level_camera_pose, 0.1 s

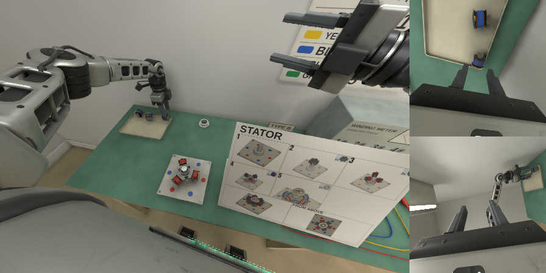R 145 83 294, -79 0 62, 0 100 0, 50. L -198 453 535, 0 100 0, 16 0 99, 42. Base. Head 18 51. Camera 1301, 0 78 63, 100 0 0
R536521323421500562500600500050 L451613384500600500516500599042 B500500500 E500500

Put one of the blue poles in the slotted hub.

L450615384500600500517500599042
